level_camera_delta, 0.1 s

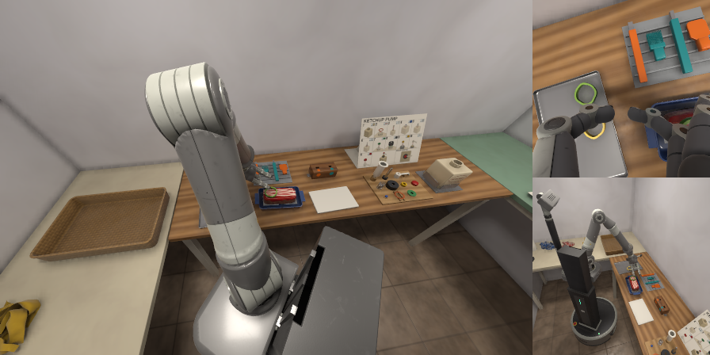R -107 690 617, -4 92 40, 98 11 -14, 19, tips 0 -22 158, 30 123 158, 0 20 160, -30 124 157. Base. Head -62 48. Camera 803, 0 74 67, 100 0 0

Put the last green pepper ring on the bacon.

R466517518500485492501t500500501i500502498m500501500r500500500 B500500500
